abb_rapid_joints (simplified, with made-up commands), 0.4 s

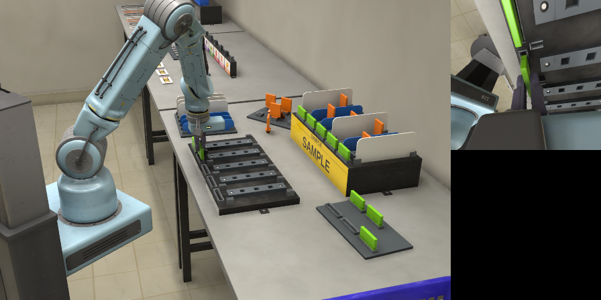R joints 42 32 47 129 -53 41 -31, 440 -34 68, 0 0 -100, 84 -55 0, 7. Torso joints 467. Base. Camera -619 -1114 765, 67 61 -42, 67 -74 -1
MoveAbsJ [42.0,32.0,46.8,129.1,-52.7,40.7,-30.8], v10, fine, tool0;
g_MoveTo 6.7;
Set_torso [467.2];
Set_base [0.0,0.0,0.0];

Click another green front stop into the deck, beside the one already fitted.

MoveAbsJ [38.4,34.7,42.5,129.8,-56.2,36.8,-25.8], v60, fine, tool0;
g_MoveTo 0.0;
